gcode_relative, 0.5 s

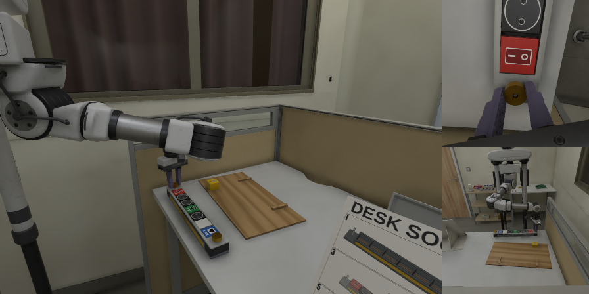R 591 215 57, 0 0 -100, -96 -29 0, 26. Base. Camera 326 -648 480, 46 84 -29, 87 -49 -1

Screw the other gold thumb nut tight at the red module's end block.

G91 G1 X0.0 Y0.0 Z0.0 A0.0 B0.0 C-0.2 S36.2
